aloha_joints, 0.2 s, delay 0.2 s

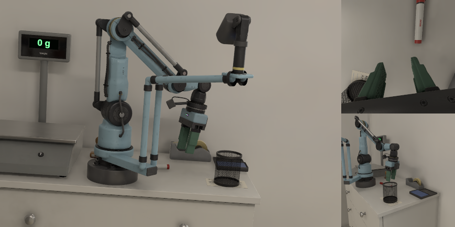R joints 22 -1 130 0 100 -1, 232 -90 88, -16 7 -98, 35 94 1, 48. Camera -1099 -1246 519, 72 67 -18, 69 -72 8
[0.377, -0.018, 2.271, 0.007, 1.746, -0.022, 0.51]

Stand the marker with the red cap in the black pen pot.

[0.208, 0.025, 2.434, 0.087, 1.804, 0.350, 0.51]
